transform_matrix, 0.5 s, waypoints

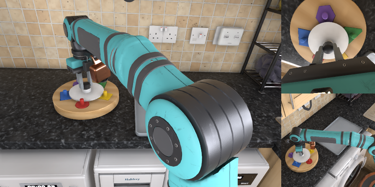R 725 365 79, 0 0 -100, 67 -74 0, 31. Camera 49 201 476, 83 -8 -55, -7 -100 5
matrix: 0.739 0.674 -0.002 0.725 0.674 -0.739 -0.001 0.365 -0.002 -0.001 -1.000 0.079; gripper: 0.031

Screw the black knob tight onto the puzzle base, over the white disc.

matrix: 0.742 0.671 -0.003 0.725 0.671 -0.742 -0.001 0.365 -0.003 -0.001 -1.000 0.080; gripper: 0.046
